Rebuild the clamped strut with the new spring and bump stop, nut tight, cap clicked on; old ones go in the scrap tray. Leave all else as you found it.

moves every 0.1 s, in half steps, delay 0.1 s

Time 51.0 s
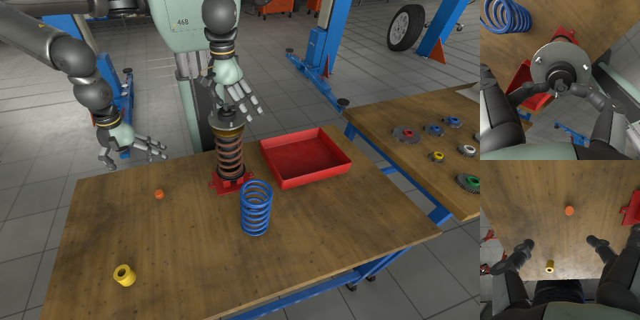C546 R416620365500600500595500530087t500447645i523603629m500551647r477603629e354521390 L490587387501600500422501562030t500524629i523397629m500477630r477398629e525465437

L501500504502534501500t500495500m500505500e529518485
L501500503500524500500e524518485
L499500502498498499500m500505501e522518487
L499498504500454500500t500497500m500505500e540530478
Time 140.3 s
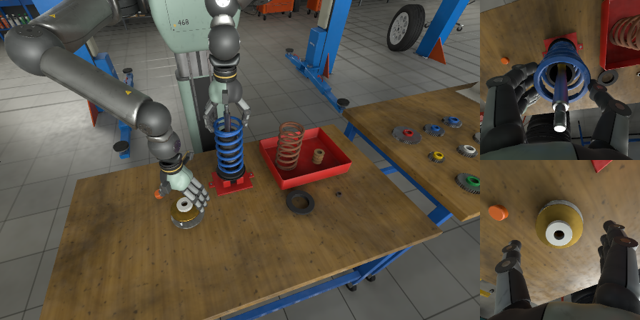C546 R453648351500600500596500471126t500424645i523574647m500574647r477574647e392541374 L489602387497600501600503501086t500554645i523458647m500451647r477455647e546491422

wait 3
L499490504
hold
hold
L501492503
hold
L501494503
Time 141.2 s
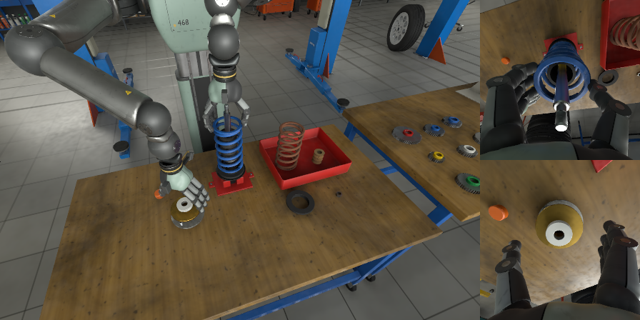C546 R453648351500600500596500471126t500424645i523574647m500574647r477574647e392541374 L489601387497600500600503501086t500554645i523458647m500451647r477455647e546491422

L501496503
L501496503
L501496503
L501496503
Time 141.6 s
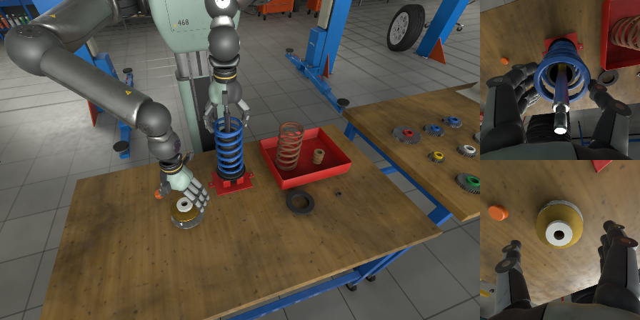C546 R453648351500600500596500471126t500424645i523574647m500574647r477574647e392541374 L489602387497600501600503501086t500554645i523458647m500451647r477455647e546491422

L501496503
L501496503
L499498502
L499500502
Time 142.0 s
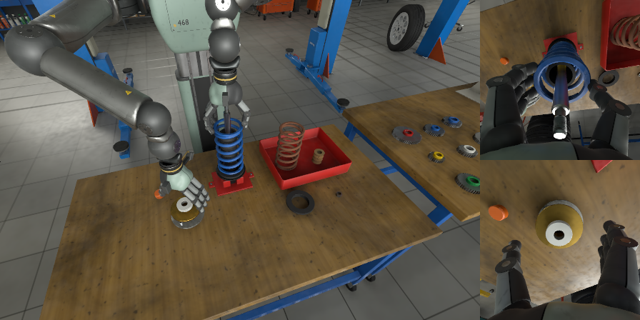C546 R453648351500600500596500471126t500424645i523574647m500574647r477574647e392541374 L489603387497600501600503501086t500554645i523458647m500451647r477455647e546492421

L501500504
L501498504
hold
hold
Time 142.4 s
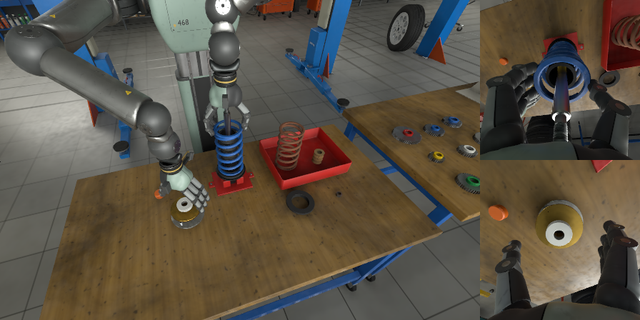C546 R453648351500600500596500471126t500424645i523574647m500574647r477574647e392541374 L489605387497600500600503501086t500554645i523458647m500451647r477455647e546493421

hold
L501494503
L501496503
L501498503
hold
